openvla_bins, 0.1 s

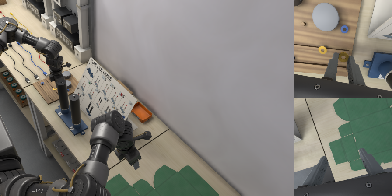R -64 239 1049, 9 57 82, 58 63 -51, 70. L -535 -64 1619, -12 69 72, 57 64 -51, 21. Camera 1255, 13 -69 -72

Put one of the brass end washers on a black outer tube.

128 128 128 128 128 128 161 137 120 114 128 129 129 0
